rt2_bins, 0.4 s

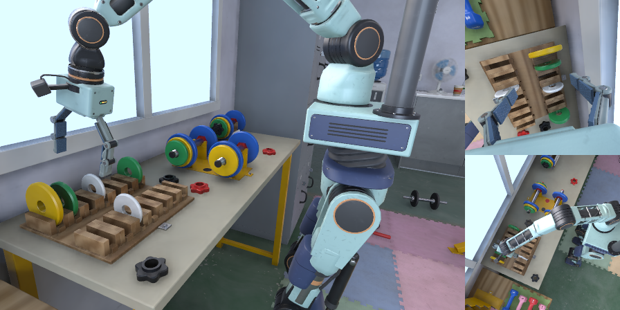R 548 377 145, 22 -2 -98, 97 -4 22, 125. Base. Camera 25 828 377, 33 -89 -31, -93 -36 5

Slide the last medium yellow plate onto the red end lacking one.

0 150 170 113 127 121 128 24 128 128 128
